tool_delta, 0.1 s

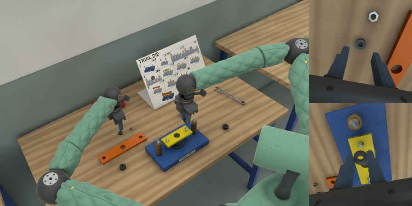R 83 977 935, 0 100 0, 57 0 -82, 23. L -258 1084 1014, 0 100 0, 57 0 -82, 40. Base. Camera 1147, -4 68 73, 100 7 0

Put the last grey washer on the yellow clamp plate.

R500500521500500500478 L500500523500500500500 B500500500
